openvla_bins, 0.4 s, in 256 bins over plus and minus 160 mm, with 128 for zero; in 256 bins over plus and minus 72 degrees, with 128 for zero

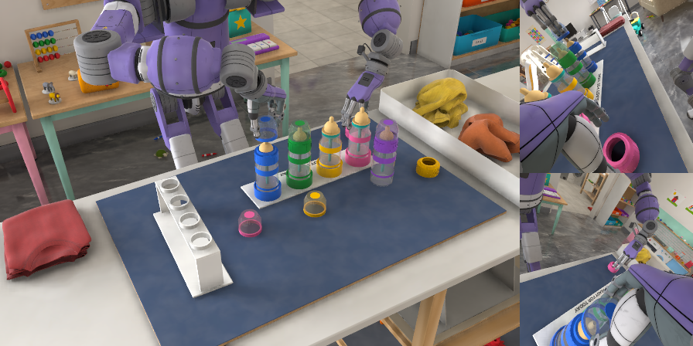R 14 -109 1226, 4 81 58, 60 -48 63, 48, tips 15 14 124, 24 77 126, 6 77 125, -10 43 55. L 283 -162 1531, 3 81 59, 67 -45 59, 81, tips 15 1 125, 24 -95 125, 6 -95 126, -10 -40 65. Base. Camera 841, -4 -81 -58

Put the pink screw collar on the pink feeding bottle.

128 137 136 128 128 128 85 130 145 122 127 119 126 127 120 125 128 128 128 129 140 137 128 128 128 175 128 122 128 128 138 128 128 136 128 128 128 128 128 128 128
